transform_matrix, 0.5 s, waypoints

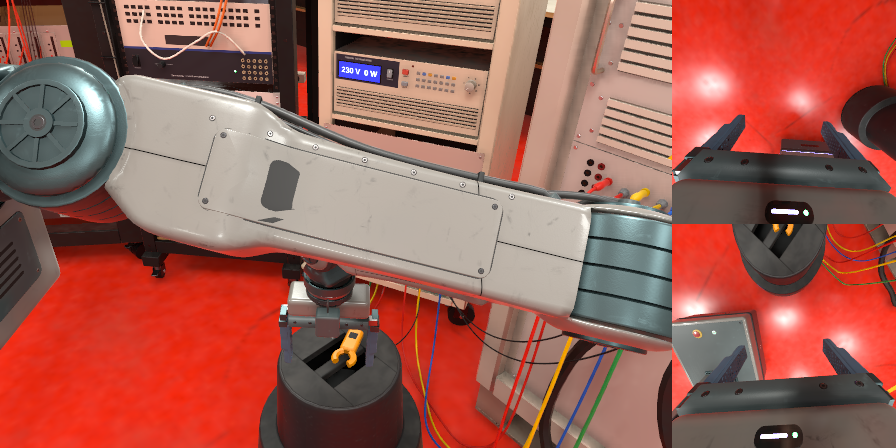R 280 -415 669, 0 0 -100, 0 -100 0, 110. L 724 239 669, 0 0 -100, 0 -100 0, 110. Camera -288 -449 1258, 85 4 -53, 5 -100 1
right matrix: 1.000 0.001 -0.003 0.280 0.001 -1.000 0.003 -0.415 -0.003 -0.003 -1.000 0.669; gripper: 0.110
left matrix: 1.000 0.001 -0.002 0.724 0.001 -1.000 0.002 0.239 -0.002 -0.002 -1.000 0.669; gripper: 0.110

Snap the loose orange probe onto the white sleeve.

right matrix: 1.000 0.001 -0.002 0.280 0.001 -1.000 0.002 -0.415 -0.002 -0.002 -1.000 0.649
left matrix: 1.000 0.001 -0.001 0.724 0.001 -1.000 0.001 0.240 -0.001 -0.001 -1.000 0.649
